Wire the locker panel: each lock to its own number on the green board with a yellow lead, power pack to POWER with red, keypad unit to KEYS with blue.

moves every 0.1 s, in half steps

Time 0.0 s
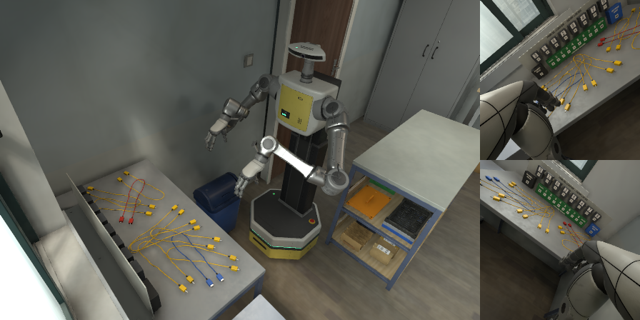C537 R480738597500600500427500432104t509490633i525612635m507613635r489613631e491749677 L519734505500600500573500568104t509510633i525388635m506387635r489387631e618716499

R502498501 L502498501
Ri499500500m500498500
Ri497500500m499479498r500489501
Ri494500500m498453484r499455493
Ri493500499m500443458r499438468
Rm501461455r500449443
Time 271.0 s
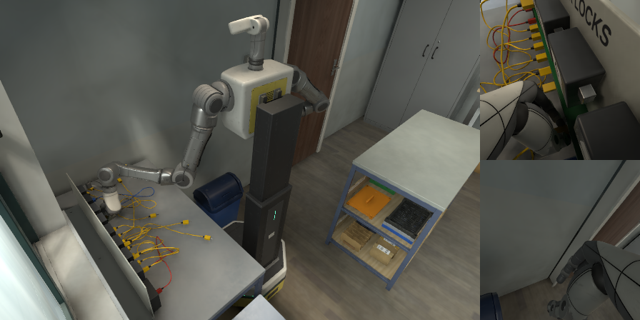C537 R536754665483599502514500599017t515527634i517575635m507547581r489544571e627691650 L352772485448585503433457561004t516463634i517435636m507451567r489453560e446726513

L501500498t500501500i501500500
Li500499500
L503494499
L508472501497500497500t500500499i499500500
L512452507491502494500t500502499i500498499e497500514
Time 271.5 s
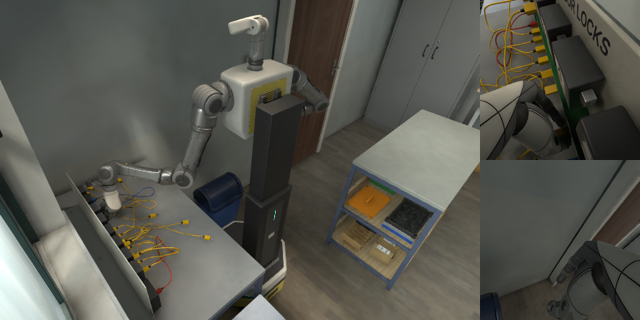C537 R536754665483599502514500599017t515527634i517575635m507547581r489544571e627691650 L353770485448586502433458561007t516465634i517433636m507451567r489453560e447726513

L496454531487514495500t499506500i500495499m500501503r500502503e490498530
L475470557484524496500t499508501i500492500m500501505r500502505
L457486571482532497500i499495500m500501508r500501506
L451496573480534501500m500500505r500501506
L449500572481534503500t500501500m500499504r500501505
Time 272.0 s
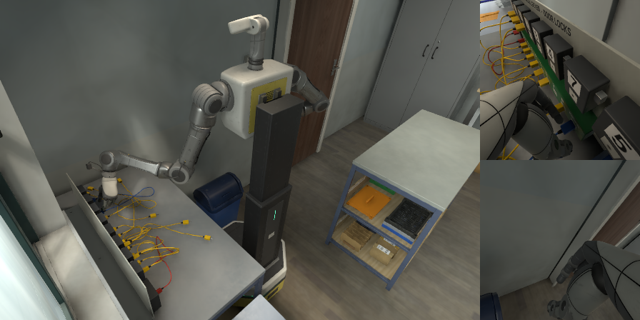C537 R536754665483599502514500599017t515527634i517575635m507547581r489544571e627691650 L346763499451587500447471579017t515473634i516425635m507453575r489455567e443725519

L452500571483534504500m500500502r500502504e481494510
L452498571485536505500m500500502r500501503e481494505
L455500570484536507500m500500502
L452500571484536509500m500500502
L452500571486536509500m500500502
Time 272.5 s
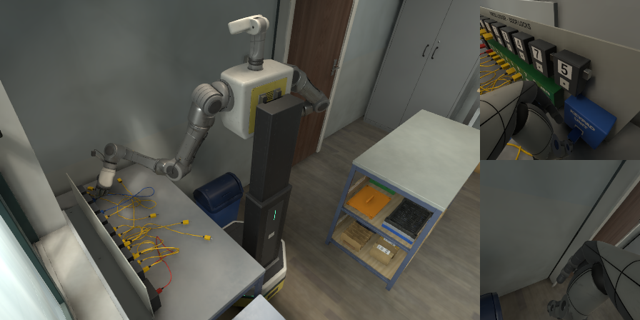C537 R536754665483599502514500599017t515527634i517575635m507547581r489544571e627691650 L333764518448585502476483596018t515473634i516425635m507453578r489457571e437723522

L453500569487536510500m500500502
L455500568487536510500
L456498566488536513500e481492499
L456500566490536513500
L458512563490534513500
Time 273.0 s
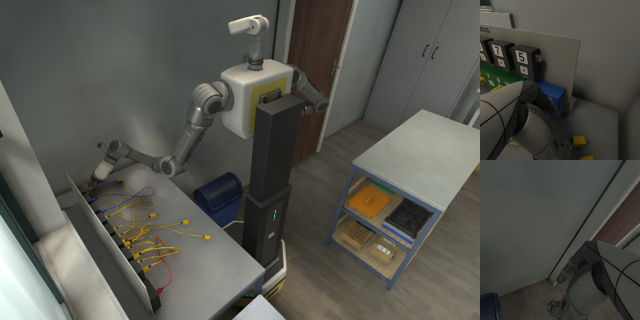C537 R536754665483599502514500599017t515527634i517575635m507547581r489544571e627691650 L320764536442581509508495600017t515473634i516425635m507453580r489457571e432721524

L461524555492532514500
L475540535496522509500
L493548512
L501532498
hold
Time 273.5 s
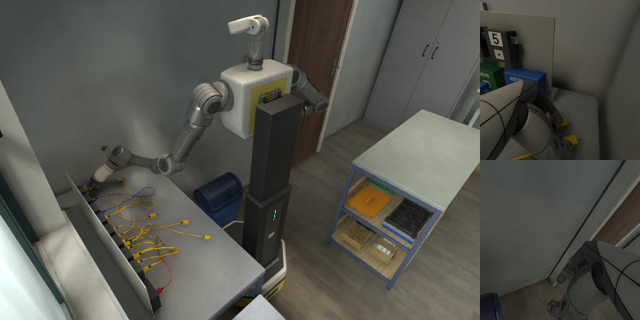C537 R536754665483599502514500599017t515527634i517575635m507547581r489544571e627691650 L314773544439578515524500597017t515473634i516425635m507453580r489457571e429720526

hold
L503498499
L500502500t500498500i500502500
L488520504t500496499i500504499
L474538507t501488497i502512497m500500498r500500498
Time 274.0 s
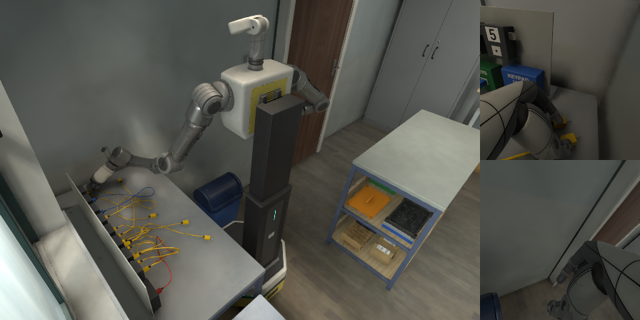C537 R536754665483599502514500599017t515527634i517575635m507547581r489544571e627691650 L313776545439578515524500597013t515470634i516428635m507453579r489457571e428719527

L474542507t500501500i500501500m500500501r499500500
L484536502500498500500t499504501r500500501
L494520500r500500501
L501506498500500500500
Li500499500
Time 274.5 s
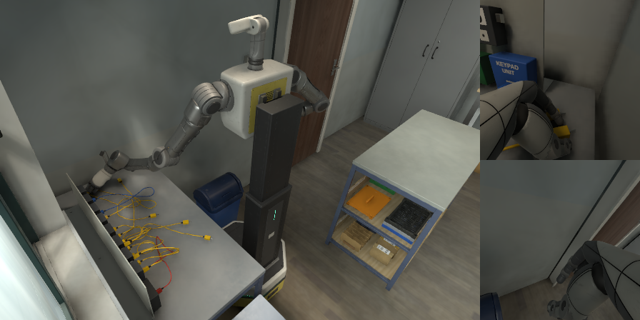C537 R536754665483599502514500599017t515527634i517575635m507547581r489544571e627691650 L309782546439578515523500597013t515470634i516428635m507453580r489457571e422715533

hold
Lt500499500i500501500
Lt501496500i500504500
hold
Lt501496500i500504500
Lt500496500i500504500
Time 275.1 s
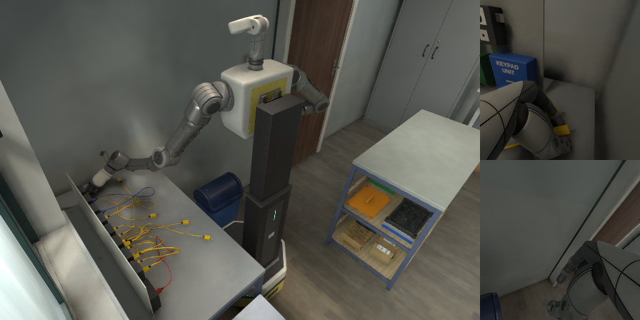C537 R536754665483599502514500599017t515527634i517575635m507547581r489544571e627691650 L309782546439578515523500597009t516467634i517432635m507453580r489457571e422715533

Li500504500
Lt501496500i501504500
Lt501494498i501505498m500500499
Lt502482494i503517494m500500497r500500497
Lt503470488i505528487m500500496
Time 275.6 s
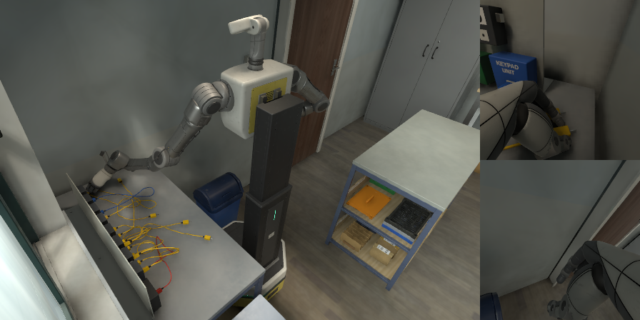C537 R536754665483599502514500599017t515527634i517575635m507547581r489544571e627691650 L309782546439578515523500597005t516465634i517436635m507453579r489457571e422715533

Lt504468486i506530485r500500497
Lt504468486m500500497r500500497
Lt504468486m500500497r500500497
Lt503469486m500500497r500500497
L501496498t503469486i506530485m500500497r500499497
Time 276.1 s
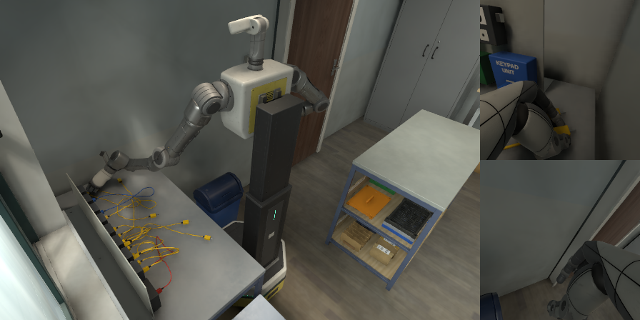C537 R536754665483599502514500599017t515527634i517575635m507547581r489544571e627691650 L309782546439578515523500597003t516464634i517436635m507452574r489457565e422715533

L501482498t503469486m500500497r500499497
L501462498t503472488i505527487m500500497r500499497
L507440494500498500500t502480493i504520492m500500497r500499497
L516430487500492500500t501485495i502515494m500500497
L539444466500482500500t502481494i502519493m500499497r500499499e530518473
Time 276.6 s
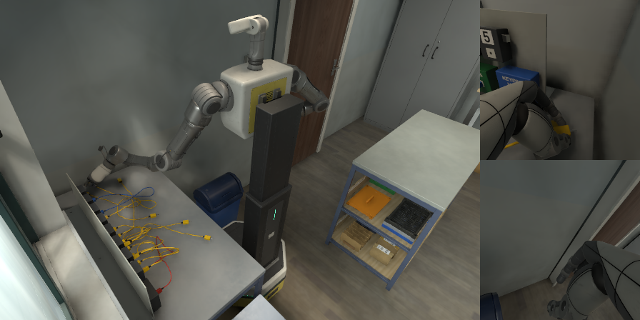C537 R536754665483599502514500599017t515527634i517575635m507547581r489544571e627691650 L310774545439578514522500598004t516464634i519436635m507452570r489455561e426718529

L563464445499472502500t502478492i502522491r500498499
L577480432499464502500t503474490i504525489
L583488428500460500500t503471488i505528487
L584492426500460500500t504468486i506530485
L581494427498460499500t504468486
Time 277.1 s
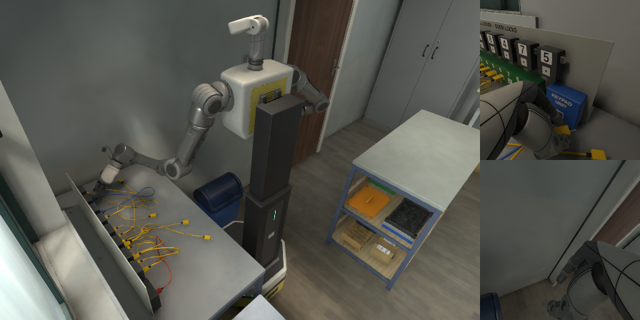C537 R536754665483599502514500599017t515527634i517575635m507547581r489544571e627691650 L329766527437578495491499600004t516464634i517436635m507451567r489453560e439724524

L581494427498460499500t504469486e541514488
L582492425498460499500t504469486e540512486
L582492425497460501500t504469486e539512488
L582492425498460499500t504469487i506531485
L581494427500460500500t504469487
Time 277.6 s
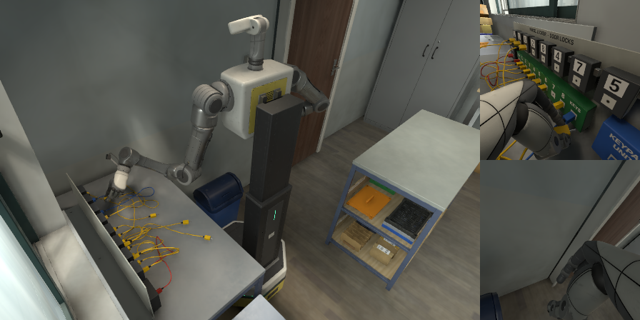C537 R536754665483599502514500599017t515527634i517575635m507547581r489544571e627691650 L351764508443578474458500591004t516464634i517436635m507451567r489453560e451728520

L581494427500458500500t504469486
L580494424498458499500t504469486
L571502425498462499500t503469486e524504488
L538528431498472499500t503469486e505500483
L504550441498482499500t503469486e484496485
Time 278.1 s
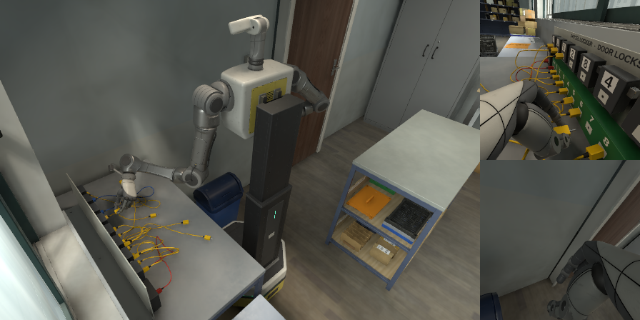C537 R536754665483599502514500599017t515527634i517575635m507547581r489544571e627691650 L369765488454578457432499573004t516464634i517436635m507451567r489453560e458729518

L481544456t503469486
L474528468t503469486
L483512483t503469487
L495502491t503469487
Lt503472488i505528487
